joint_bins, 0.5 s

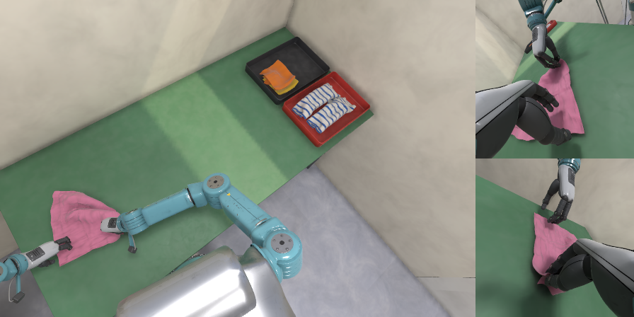R joints 65 0 -92 82 36 -54 42, 419 154 838, 0 0 -100, 62 79 0, 0, tips 14 37 125, 21 50 126, 4 50 126. L joints 63 70 -84 86 122 -48 -78, 437 355 847, 1 -2 -100, -31 95 -3, 50, tips 15 -14 125, 21 -79 126, 4 -79 126. Torso joints 334. Base. Camera 124 -39 1939, 28 -30 -91, -51 -85 13

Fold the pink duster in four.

128 128 128 128 128 128 128 0 128 128 128 128 128 128 128 128 128 114 120 129 120 130 137 115 133 128 128 128 128 128 128 128 128 128 128 128 128 128
